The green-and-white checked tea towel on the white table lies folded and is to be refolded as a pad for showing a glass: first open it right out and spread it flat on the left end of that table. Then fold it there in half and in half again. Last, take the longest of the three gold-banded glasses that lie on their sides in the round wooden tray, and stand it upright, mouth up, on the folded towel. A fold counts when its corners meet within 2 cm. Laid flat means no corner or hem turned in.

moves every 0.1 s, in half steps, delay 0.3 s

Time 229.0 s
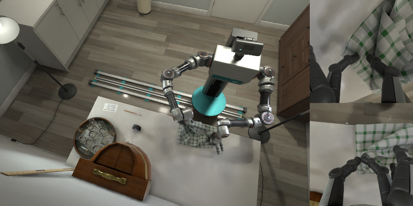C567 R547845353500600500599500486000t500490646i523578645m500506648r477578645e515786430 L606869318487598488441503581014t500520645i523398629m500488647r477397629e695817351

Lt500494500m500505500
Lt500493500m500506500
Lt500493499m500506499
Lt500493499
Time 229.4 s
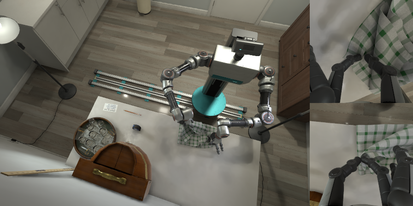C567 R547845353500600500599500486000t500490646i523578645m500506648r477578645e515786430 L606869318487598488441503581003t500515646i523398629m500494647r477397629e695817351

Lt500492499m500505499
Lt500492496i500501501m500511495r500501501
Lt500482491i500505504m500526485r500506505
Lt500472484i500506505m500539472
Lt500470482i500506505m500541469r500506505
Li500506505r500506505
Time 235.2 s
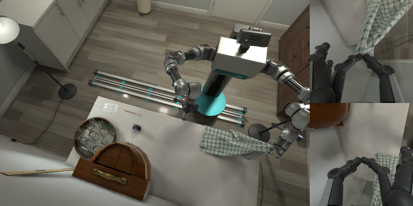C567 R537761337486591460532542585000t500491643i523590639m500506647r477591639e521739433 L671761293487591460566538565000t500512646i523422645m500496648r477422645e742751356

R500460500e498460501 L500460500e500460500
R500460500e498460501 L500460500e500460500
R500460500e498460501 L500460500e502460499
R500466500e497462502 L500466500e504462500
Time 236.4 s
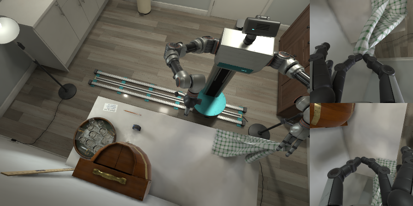C567 R537742337486591460532542585000t500491643i523590638m500506647r477591638e520720433 L671743293487591460566538565000t500512646i523422645m500496647r477422645e742731356

hold
hold
hold
hold
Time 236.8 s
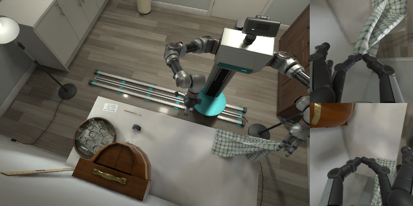C567 R537742337486591460532542585000t500491643i523590638m500506647r477591638e520720433 L671742293487591460566538565000t500512646i523422645m500496647r477422645e742731356

hold
hold
hold
hold
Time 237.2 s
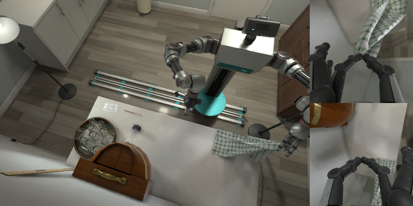C567 R537742337486591460532542585000t500491643i523590638m500506647r477591638e520720433 L671742293487591460566538565000t500512646i523422645m500496647r477422645e742731356

hold
hold
hold
hold
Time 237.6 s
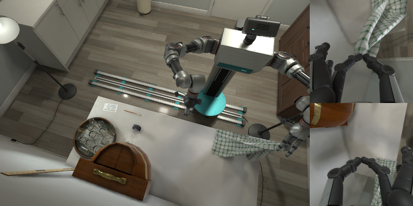C567 R537742337486591460532542585000t500491643i523590638m500506647r477591638e520720433 L671743293487591460566538565000t500512646i523422645m500496647r477422645e742731356

Rm500496498
hold
hold
Rt500502500
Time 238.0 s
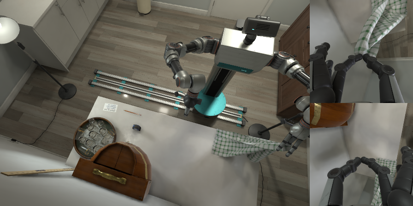C567 R537742337486591460532542585000t500491643i523590638m500506647r477591638e520720433 L671742293487591460566538565000t500512646i523422645m500496647r477422645e742731356

hold
hold
hold
hold
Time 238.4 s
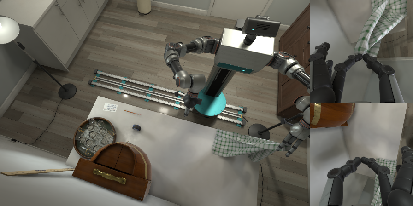C567 R537742337486591460532542585000t500491644i523590638m500505646r477591638e520720433 L671742293487591460566538565000t500512646i523422645m500496647r477422645e742731356

hold
hold
hold
hold
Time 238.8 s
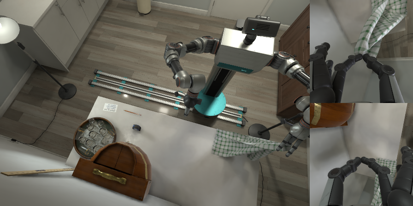C567 R537742337486591460532542585000t500491644i523590638m500506646r477591638e520720433 L671742293487591460566538565000t500512646i523422645m500496647r477422645e742731356

hold
hold
Rt500501499
hold
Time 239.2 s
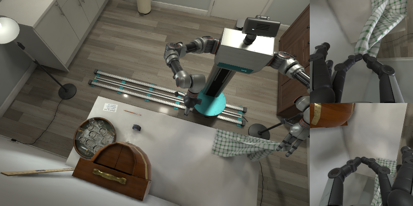C567 R537742337486591460532542585000t500491644i523590638m500506646r477591638e520720433 L671742293487591460566538565000t500512646i523422645m500496647r477422645e742731356

hold
hold
hold
hold
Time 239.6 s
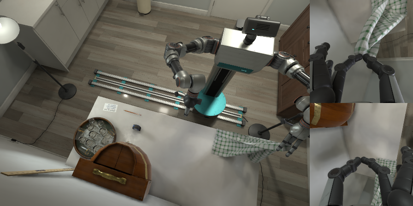C567 R537742337486591460532542585000t500491644i523590638m500506646r477591638e520720433 L671742293487591460566538565000t500512646i523422645m500496647r477422645e742731356

hold
hold
hold
hold
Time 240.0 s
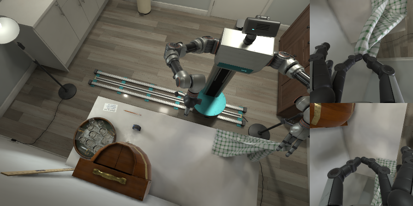C567 R537742337486591460532542585000t500491644i523590638m500506646r477591638e520720433 L671742293487591460566538565000t500512646i523422645m500496647r477422645e742731356

hold
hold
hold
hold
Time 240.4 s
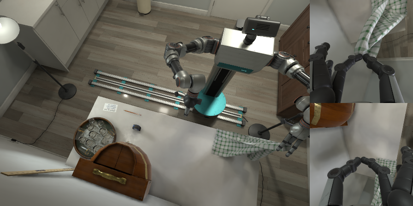C567 R537742337486591460532542585000t500491644i523590638m500506646r477591638e520720433 L671742293487591460566538565000t500512646i523422645m500496647r477422645e742731356

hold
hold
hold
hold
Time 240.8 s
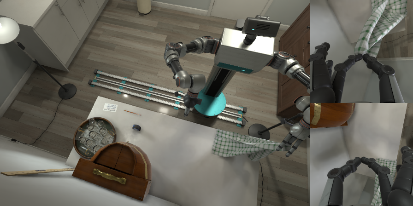C567 R537742337486591460532542585000t500491644i523590638m500506646r477591638e520720433 L671742293487591460566538565000t500512646i523422645m500496647r477422645e742731356

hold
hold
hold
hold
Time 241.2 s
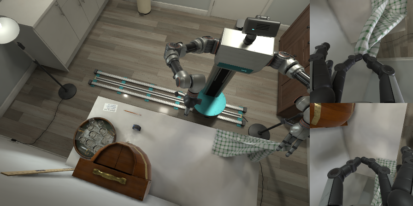C567 R537742337486591460532542585000t500491644i523590638m500506646r477591638e520720433 L671742293487591460566538565000t500512646i523422645m500496647r477422645e742731356

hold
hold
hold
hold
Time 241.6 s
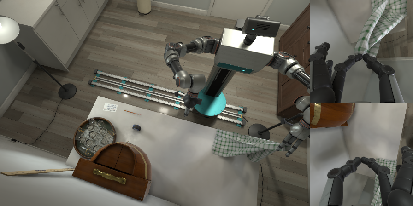C567 R537742337486591460532542585000t500491644i523590638m500506646r477591638e520720433 L671742293487591460566538565000t500512646i523422645m500496647r477422645e742731356

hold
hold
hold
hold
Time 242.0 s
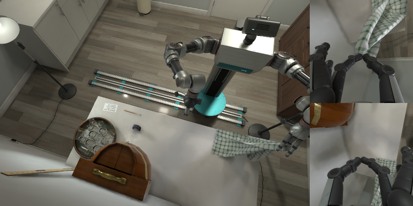C567 R537742337486591460532542585000t500491644i523590638m500506646r477591638e520720433 L671742293487591460566538565000t500512646i523422645m500496647r477422645e742731356

R500506500 L500506500
R500516500e500516500 L500516500e500516500
R500530500e500530500 L500528500e498530501
R500540500e500540500 L500538500e500540500
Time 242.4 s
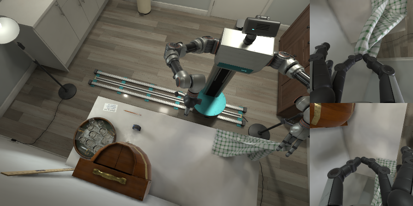C567 R537742337486591460532542585000t500491644i523590638m500506646r477591638e520720434 L671743293487591460566538565000t500512646i523422645m500496647r477422645e742732356

R499548498e498544501 L499548498e502544499
R500550500e497546502 L500552500e502546499
R500548500e498544501 L500548500t500473485m500536475e502544499
R500542500e498542501 L500542500t500477488i500501500m500531480r500501500e500542500
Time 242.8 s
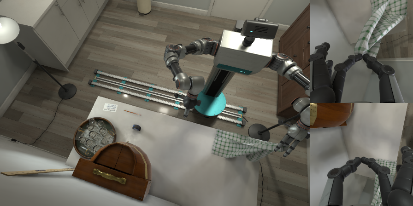C567 R537748337486591460532542585000t500491644i523590638m500506646r477591638e520725434 L671748293487591460566538564000t500512646i523422645m500496647r477422645e742737356

R500538500e500540500 L498536501t500481491m500526485e500538500
R500538500e500540500 L498536501t500483492m500522488e500536500
R500536500e500538500 L500536500e500538500
R500534500e500536500 L500534500i500499500r500499500e500536500
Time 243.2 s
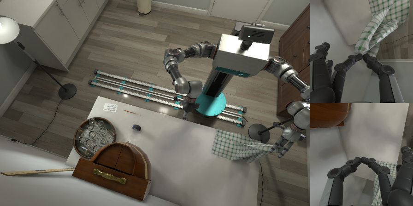C567 R537759337486591460532542585000t500491644i523590638m500505646r477591638e520735434 L671759292487591460566538565000t500512646i523423645m500496647r477423645e743747356

R500532500e501534502 L500532500e498534501
R500538500e501538502 L500538500e500538500
R500542500e500542500 L500542500e500542500
R500542500e500542500 L500540500e500540500
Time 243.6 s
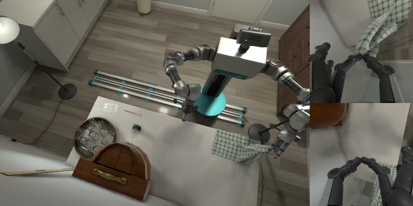C567 R537768337486591460532542585000t500491644i523590638m500506646r477591638e520746434 L671768293487591460566538565000t500512646i523423645m500496647r477423645e743757356

R500542500e500542500 L500540500e500540500
R500538500e500540500 L500540500e500540500
R498532501e502536499 L500534500e498536501
R500522500e504528500 L500522500e496528500
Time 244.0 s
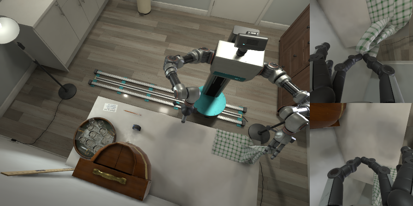C567 R537776337486591460532542585000t500491644i523590638m500506646r477591638e520752434 L671776293487591460566538565000t500512646i523422645m500496647r477422645e743764356

R500510500
L501502502
hold
hold
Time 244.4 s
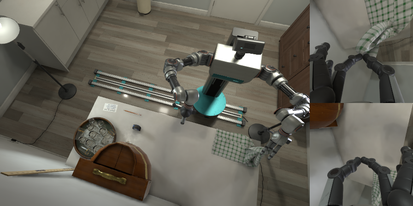C567 R537783337486591460532542585000t500491644i523590638m500506646r477591638e520760434 L671783292487591460566538564000t500512646i523422645m500496647r477422645e742772356

hold
hold
R508508498503492501500t500499500i500501500m500498499r500501500
R516514495504484502500t500488501i500505497m500511501r500504498
